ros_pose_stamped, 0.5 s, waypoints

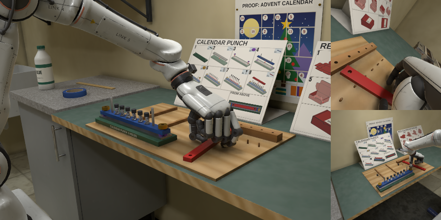R 603 -197 866, 0 -2 -100, 18 -98 2, 25, tips 24 34 155, 24 98 156, 9 62 105, -14 57 94, -30 56 85. Base. Camera -57 -750 1229, 63 72 -28, 74 -67 -5
pose: {position: {x: 0.6029, y: -0.1965, z: 0.8663}, orientation: {x: 0.996, y: 0.092, z: 0.000, w: 0.012}}
gripper: {position: 0.0248}
thumb: {thumb_x: 0.0235, thumb_y: 0.0338, thumb_z: 0.1545}
index: {index_x: 0.0238, index_y: 0.0981, index_z: 0.1562}
middle: {middle_x: 0.0087, middle_y: 0.0616, middle_z: 0.1054}
ring: {ring_x: -0.0140, ring_y: 0.0571, ring_z: 0.0938}
little: {little_x: -0.0301, little_y: 0.0555, little_z: 0.0845}
base: {forward: 0.0000, left: 0.0000, turn_left: 0.000}

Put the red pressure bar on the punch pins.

pose: {position: {x: 0.6027, y: -0.1909, z: 0.8663}, orientation: {x: 0.996, y: 0.092, z: 0.000, w: 0.012}}
gripper: {position: 0.0238}
thumb: {thumb_x: 0.0235, thumb_y: 0.0346, thumb_z: 0.1542}
index: {index_x: 0.0238, index_y: 0.0981, index_z: 0.1561}
middle: {middle_x: 0.0083, middle_y: 0.0616, middle_z: 0.1048}
ring: {ring_x: -0.0140, ring_y: 0.0571, ring_z: 0.0939}
little: {little_x: -0.0304, little_y: 0.0562, little_z: 0.0840}
base: {forward: -0.0001, left: 0.0000, turn_left: 0.000}
